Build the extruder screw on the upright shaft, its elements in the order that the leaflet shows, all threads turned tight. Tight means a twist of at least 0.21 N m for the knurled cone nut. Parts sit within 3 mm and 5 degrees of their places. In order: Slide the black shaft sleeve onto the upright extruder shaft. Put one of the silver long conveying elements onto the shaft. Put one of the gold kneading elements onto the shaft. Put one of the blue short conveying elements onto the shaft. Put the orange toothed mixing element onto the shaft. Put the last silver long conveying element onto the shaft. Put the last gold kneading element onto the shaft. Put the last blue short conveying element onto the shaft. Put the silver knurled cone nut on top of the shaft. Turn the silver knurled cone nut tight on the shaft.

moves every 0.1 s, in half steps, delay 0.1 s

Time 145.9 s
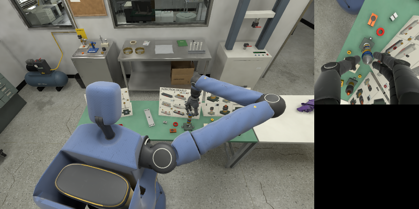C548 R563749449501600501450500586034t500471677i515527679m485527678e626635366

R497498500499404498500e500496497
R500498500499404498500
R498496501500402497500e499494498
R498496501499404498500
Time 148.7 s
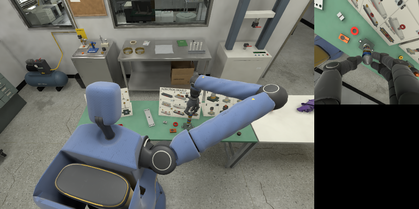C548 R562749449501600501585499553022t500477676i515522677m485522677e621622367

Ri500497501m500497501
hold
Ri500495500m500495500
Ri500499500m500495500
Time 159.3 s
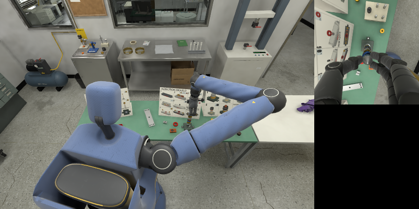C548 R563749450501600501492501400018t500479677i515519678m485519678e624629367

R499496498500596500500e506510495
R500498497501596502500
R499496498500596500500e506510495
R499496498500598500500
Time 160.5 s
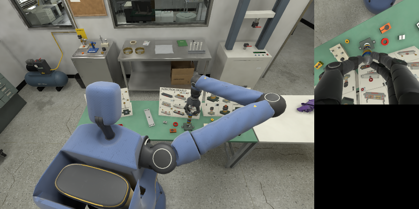C548 R563750449501600501419500559018t500479677i515520678m485519678e626634366

R496498498503596500500
R496496498503598500500e502510499
R496496501501598502500t500508497i500494498m500493498
R496496501501596502500t500503499i500498499m500497499e503510498
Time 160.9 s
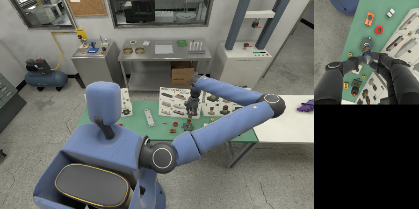C548 R563750449501600501477499597018t500479677i515520678m485519678e626636366

R496498501501596502500t500499500i500501500m500501500
R496496498500570500500t500499500i500503500m500503500
R496496498500530500500t500498500i500504500m500504500
R496498498t500497500i500505500m500504500
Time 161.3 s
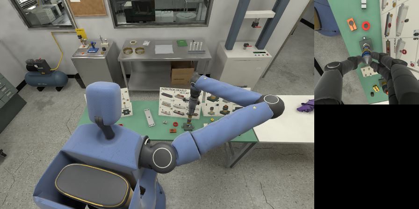C548 R563750449501600501540499592022t500477677i515521678m485521678e627638366

Rt500494499i500505500m500505500
Rm500504500
Rt500498500
R499498498500472500500e502496493
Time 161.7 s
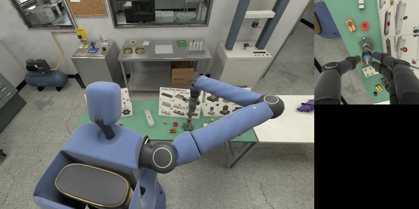C548 R563750449501600501542499591032t500472676i515526678m485526678e627638366

R500496500500436500500
R500496500499412498500
R500496500500404497500e499496498
R500496503500400497500
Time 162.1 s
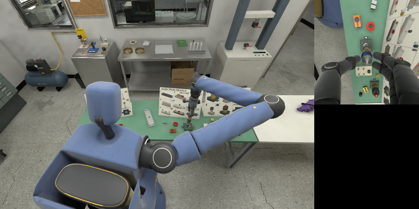C548 R563750449501600501505499600033t500472677i515527678m485527678e627637366

R498496501499400498500e500494497
R498498501499400498500
R498496501499402498500e499494498
R498496501499402498500
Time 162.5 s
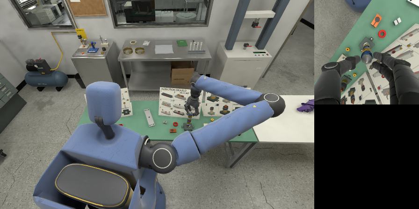C548 R563750450501600501436500577033t500472677i515527678m485527678e626635366

R497496502499400498500e498492501
R496496501499400498500
R496496501499402498500e497492502
R494498499499400498500
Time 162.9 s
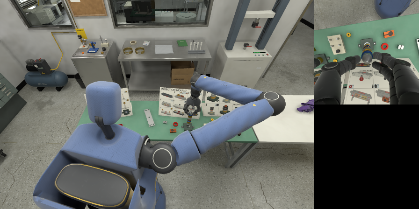C548 R563749450501600501401501516033t500472677i515527678m485527678e625633367

R496496501499400498500e499492498
R494496499499400498500
R494496499500400497500e499494498
R494496499502402499500
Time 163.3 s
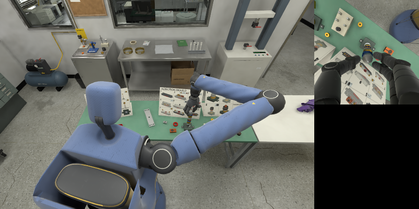C548 R563749450501600500416501446033t500472677i515527678m485527678e624631368

R495496496499402498500e499494498
R495498496499400498500
R495498496499400498500e497492500
R495498496499400498500
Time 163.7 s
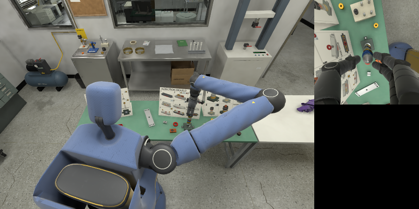C548 R562749450501600501473501404033t500472677i515527678m485527678e624629368

R495496496499400498500t500502500m500499500e499492498
R495496494499400498500t500503499i500499500m500498500
R498496494499402498500t500507498i500496499m500495499e501494494
R498496494500400500500t500501500i500498500m500499500
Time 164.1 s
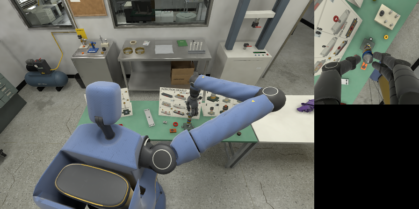C548 R562749450501600501544500410031t500473677i515527678m485526678e623627368

R498496494500400500500e498494494
R498498494499412498500t500497501
R498496497499450498500
R499496498500484500500
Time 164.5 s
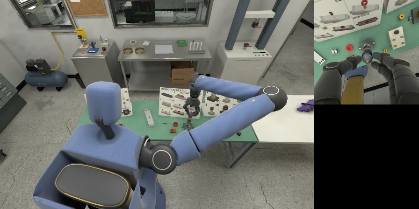C548 R562749449501600501592499460028t500474677i515525678m485525678e622625367

hold
Rt500505500i500496500m500495500
hold
Rt500505500i500496500m500495500
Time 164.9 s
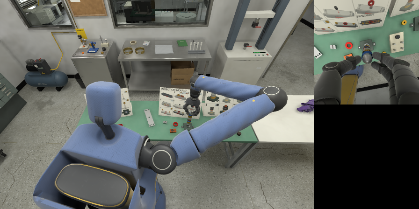C548 R562749449501600501594499467027t500475677i515524678m485524678e622625367

Rt500500499i500496500m500495500
Rt500499500i500501500m500495500
Ri500501500m500495500
Rt500504499i500497499m500499499
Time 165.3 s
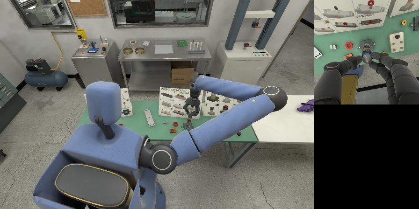C548 R562749449501600501594499466021t500476677i515522678m485518678e622625367

Rt500509497i500494498m500497498
R494498499500512500500t500507497
R496498501500548500500t500506498i500495499e503506500
R497496502501582502500t500507498i500494498m500495498
R497496502503598500500t500508498i500493498e506512498
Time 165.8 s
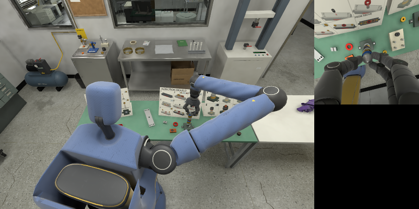C548 R562749449501600501588499453018t500479676i515521678m485517678e622625367

R498496501503598500500t500509497i500492498m500493498
R498496501500600500500t500510496i500491497e504512502
R500496503501600502500
R500496503501598502500e504512499
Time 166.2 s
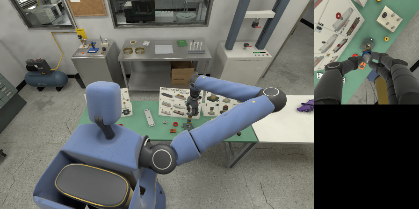C548 R562749449501600501535500407017t500479676i515521678m485516677e623627367

R501496502501600502500m500493497
R501496502501600502500e505512496
R501496502501600502500
R500496500502598499500
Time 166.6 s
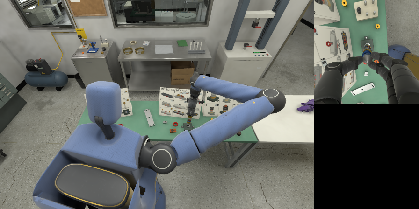C548 R563749450501600501464501407017t500479676i515521678m485517677e624629367

R502496499502600499500e506510495
R502496499501600502500
R502496499501600502500e507512492
R502496499501600502500
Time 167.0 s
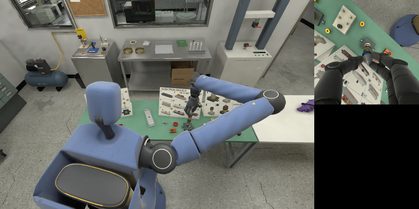C548 R563749450501600501411501454018t500479676i515521678m485518678e625631367

R500496497502598499500e506512495
R500496497502600499500
R500496497500600500500e506510495
R499496496501600502500
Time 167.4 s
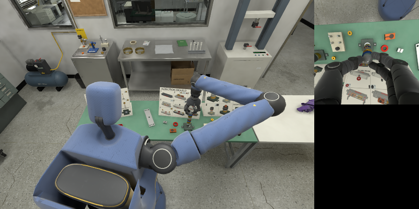C548 R564749450501600501403501524017t500479676i515521678m485516677e625634366

R499496496501600502500e505510494
R499496496501600502500
R496496495502602499500e505510496
R496496495502600499500
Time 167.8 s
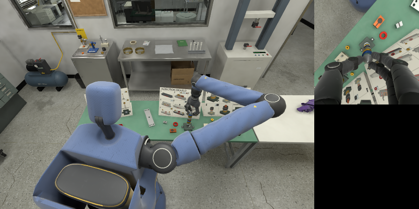C548 R564750449501600501444500583017t500480676i515521678m485516677e626635365

R495496496501600502500t500507498i500492498m500496499e504506495
R495496496501600502500t500503499i500498499m500499499
R495494496501596502500t500499500i500501500m500501500
R498496497500568500500t500499500i500503500m500502500
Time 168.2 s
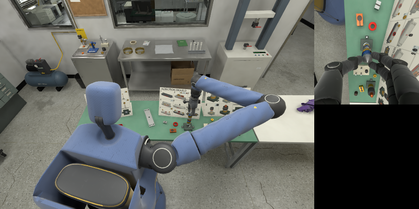C548 R564749449501600501513499599018t500478676i515521678m485516677e627636365

R496496498500530500500t500498500i500503500m500503500
R497498500500480500500t500497500i500504500m500504500e500498497
R499498498500436500500t500495499i500504500m500507500
R500496500499410498500t500496500i500502500m500507501e500496497
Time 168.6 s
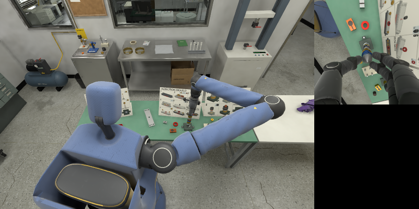C548 R563749448501600501536499593024t500476676i515525678m485520677e627637365

R498496501499404498500
R498496501499404498500e499494498
R498498501499402498500
R498496501499400498500m500501500e500494497
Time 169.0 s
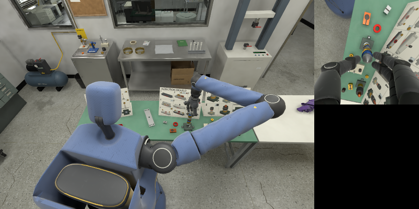C548 R564749449501600501470500595032t500472676i515527678m485526678e626636366

R497498502499402498500
R497496502499402498500e498494501
R497498502499400498500
R497496502499400498500e500490497
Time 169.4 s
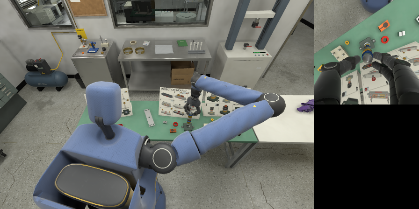C548 R564749450501600500414501552033t500472676i515527678m485527678e626634366

R496498501499400498500
R493496501500400497500e499490498
R494498499499400498500
R494496499499400498500
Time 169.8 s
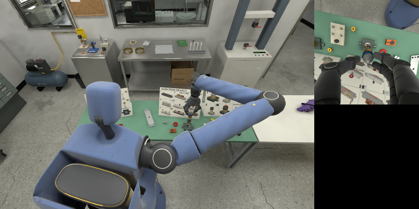C548 R563749450501600501402501481033t500472676i515527678m485527678e625632367

R494496499500400500500e499496498
R494496499500400500500
R493496498499400498500e499492498
R495498496499402498500
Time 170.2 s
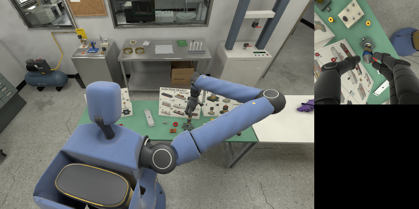C548 R563749450501600501440501420033t500472676i515527678m485527678e624630367

R496498498499428498500e500494497
R496496498502466499500
hold
R496496498500500500500
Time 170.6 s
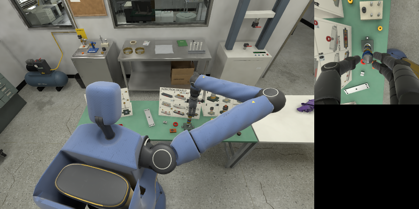C548 R562749450501600501487501401033t500472676i515527678m485527678e623628368

hold
R497498500m500499500
R496498498t500503499i500498499m500498499
R495500496t500510497i500493498m500493498
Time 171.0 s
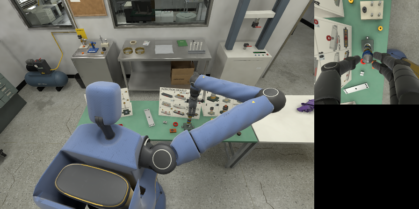C548 R562749450501600501487501401033t500472676i515527678m485527678e623628368

R495500496t500504500i500496500m500495500
Rt500502501i500497501m500497501
Rt500496501i500503501m500498501
Rt500497501m500496501
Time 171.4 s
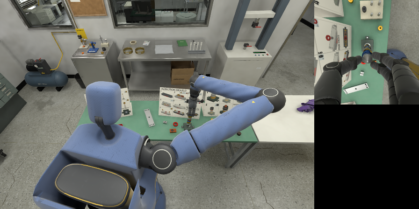C548 R562750450501600501487501401024t500477676i515523678m485522678e623628368

Rm500495500
Rm500495500
Rm500494500
Rm500498500
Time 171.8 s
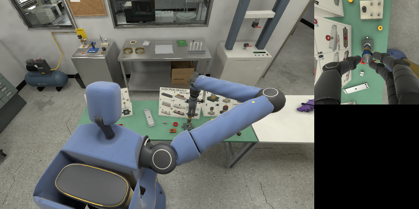C548 R562750450501600501487501401025t500474677i515526678m485517679e623628368

Rt500512496i500492497m500492496
Rt500522492i500483495m500485493
Rt500527487i500479492m500479490
Rt500521490i500484494m500484492
R499496498500518500500t500523489i500482493m500482492
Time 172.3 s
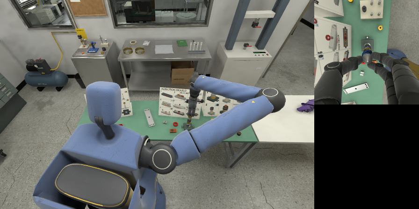C548 R562750450501600501487501401015t500480675i515522677m485513677e623628368

R502496499502548499500
R502496499503568500500t500524489i500480493m500481491e505510494
R502496499503576500500i500481493m500479490
R502496499501578502500
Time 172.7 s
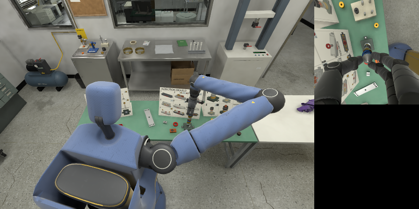C548 R562750450501600501460501408016t500480675i515521676m485515678e624629368

R503496498500578500500e505512496
R505496496502578499500
R504498495502578499500
R502496493502578499500i500480493m500485494e505510496
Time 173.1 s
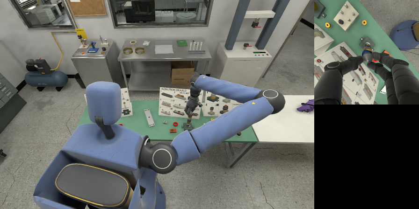C548 R562750451500600501419501442013t500480675i515522677m485510676e624631367

R502496493500578500500
R501498494500576500500
R501498492500576500500i500479492m500489495e507510492
R501498489500578500500i500478491m500492496
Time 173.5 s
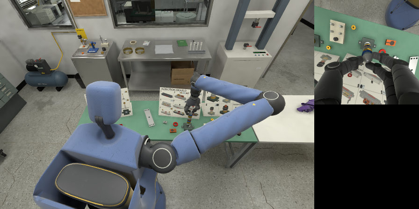C548 R563750451501600501400501492011t500481675i515522677m485505675e625633367

R499498488500580500500i500477491m500497499
R497498487500578500500e507510492
R496498488500576500500e504506495
R494498489500560500500
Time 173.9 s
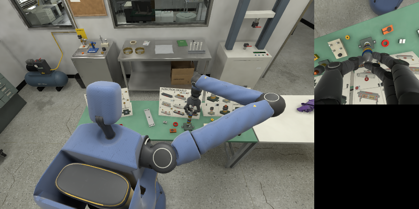C548 R564750450501600501411500545009t500482675i515523677m485503674e626634366

hold
Ri500476490m500497498
hold
R492498493499504498500
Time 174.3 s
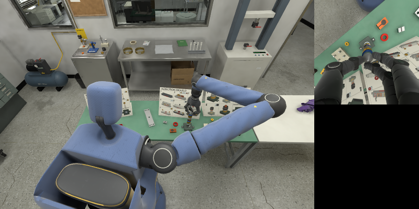C548 R565750450501600501425500566009t500482675i515523677m485503674e626635365

R493498491499516498500
R493498491500536500500i500475490m500498499
R493498491500552500500
R493498491500556500500e503506498
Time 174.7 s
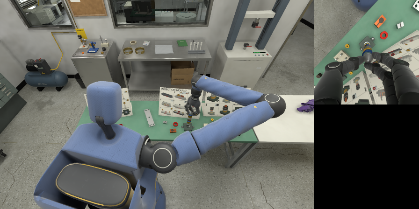C548 R565750450501600501437500578009t500482675i515523677m485504674e626635365

R491498492500542500500
R491498495500522500500
R492498496
hold
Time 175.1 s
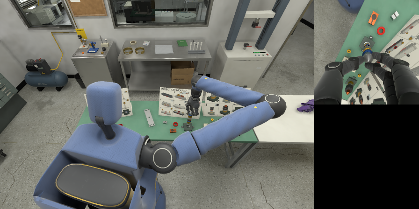C548 R565750449501600501456499590010t500482675i515523677m485505675e627636365

Rt500521490i500476490m500496499
Rt500511496i500488496m500498500
Rt500499500i500500501m500501500
Rt500498500i500501500m500502500
Rt500498500i500503500m500503500
Rt500497499i500503499m500505500
Rt500493500i500507500m500516502
Rt500491501i500507500m500524503
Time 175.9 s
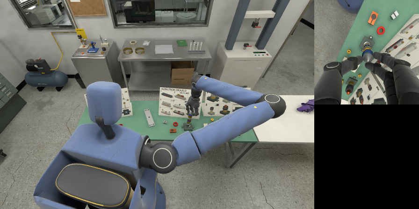C548 R565750449502600501457500590016t500478675i515527677m485506674e626636365

Rt500495502i500503501m500528505
Rt500498501i500498500m500522503
Rt500497500i500499500m500507501
R499490498t500490500i500507500m500506500
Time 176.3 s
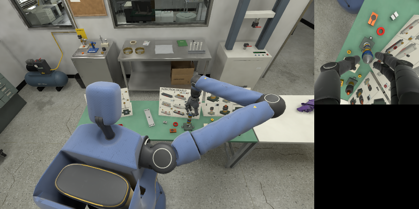C548 R564750449501600501457500590039t500471676i515531678m485533678e626636366

R499476498m500503500
R498458497e495476491
R496448498e492456486
R494434495e491450482
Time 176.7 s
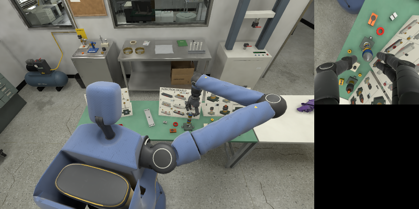C548 R564746449501600501457500590054t500461676i515537678m485538678e626633364

R489422486e494462476
R486418475e493454468
R480428465e489446463
R479444463e493458468
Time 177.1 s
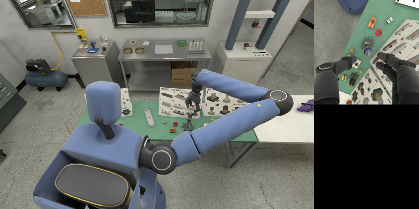C548 R563731446501600502457499590055t500461676i515538678m485538678e624623359

R481460469
R487478480
hold
hold
